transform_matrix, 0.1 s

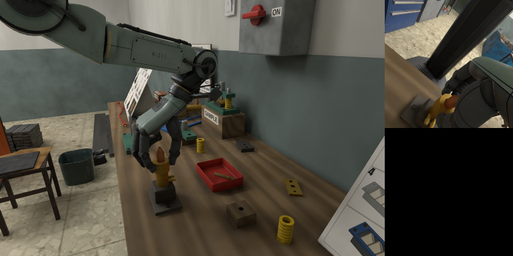R 500 262 116, 0 0 -100, -92 -38 0, 33, tips 20 29 149, 31 80 150, 9 81 150, -14 52 68. Camera 562 -252 396, 4 93 -35, 100 -5 -3
matrix: 0.384 -0.923 -0.002 0.500 -0.923 -0.384 0.003 0.262 -0.003 0.001 -1.000 0.116; gripper: 0.033; thumb: 0.020 0.029 0.149; index: 0.031 0.080 0.150; middle: 0.009 0.081 0.150; ring: -0.014 0.052 0.068

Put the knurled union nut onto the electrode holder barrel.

matrix: 0.175 -0.985 -0.001 0.500 -0.985 -0.175 0.003 0.262 -0.003 0.001 -1.000 0.115; gripper: 0.017; thumb: 0.023 0.059 0.140; index: 0.029 0.065 0.146; middle: 0.008 0.067 0.145
